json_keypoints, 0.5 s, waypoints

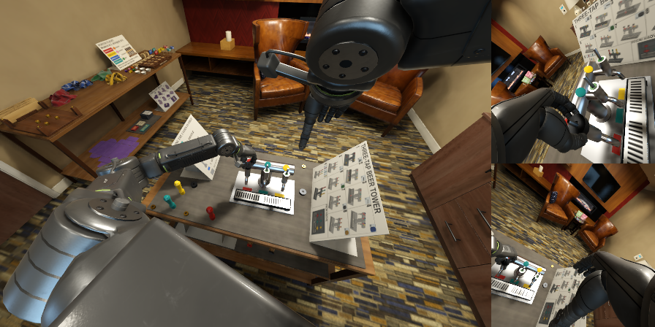R 408 57 569, 0 0 -100, 100 0 0, 81, tips 13 -10 103, 18 89 104, 3 90 105, -11 90 102, -24 88 86. L 517 253 226, 0 0 -100, -92 39 0, 28, tips 13 -18 104, 20 -59 106, 5 -59 105, -8 -36 47, -18 -35 43. Base. Camera 121 40 773, 56 32 -77, 49 -87 0
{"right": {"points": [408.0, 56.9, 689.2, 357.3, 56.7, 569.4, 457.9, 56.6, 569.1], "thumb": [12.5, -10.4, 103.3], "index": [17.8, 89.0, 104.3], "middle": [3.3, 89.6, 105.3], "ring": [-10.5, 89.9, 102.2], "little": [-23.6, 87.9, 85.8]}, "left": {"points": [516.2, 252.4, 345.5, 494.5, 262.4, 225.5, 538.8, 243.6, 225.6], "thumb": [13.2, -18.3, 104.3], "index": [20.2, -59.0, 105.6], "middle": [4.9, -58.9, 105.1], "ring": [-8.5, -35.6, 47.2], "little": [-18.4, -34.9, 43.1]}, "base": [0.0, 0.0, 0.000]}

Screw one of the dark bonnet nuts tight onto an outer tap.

{"right": {"points": [407.7, 56.5, 689.3, 357.0, 56.5, 569.5, 457.6, 56.4, 569.2]}, "left": {"points": [516.2, 252.2, 340.4, 501.4, 259.3, 220.4, 531.9, 246.3, 220.5], "thumb": [14.1, -31.7, 101.2], "index": [19.1, -51.5, 103.3], "middle": [4.9, -53.1, 103.3], "ring": [-8.6, -35.0, 46.7], "little": [-18.1, -35.0, 43.2]}, "base": [0.0, 0.1, 0.000]}
